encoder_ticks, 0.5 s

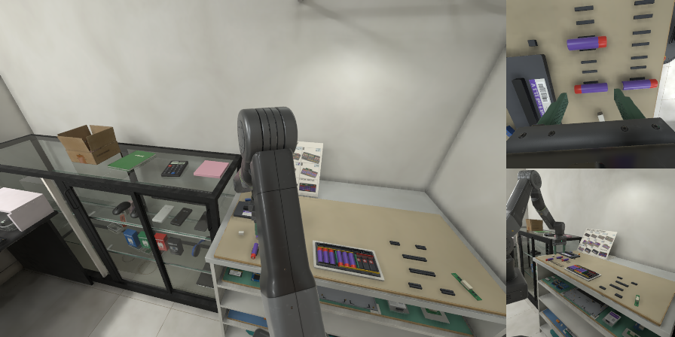R joints -37 43 88 0 49 117, 498 244 917, 0 0 -100, -98 -17 0, 77. Torso joints 486. Base. Camera -85 36 1552, 80 33 -50, 38 -93 0
1632,2537,3047,2046,2609,3375,77,486,0,0,2048

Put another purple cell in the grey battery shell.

1632,2540,3048,2049,2602,3373,77,486,0,0,2048
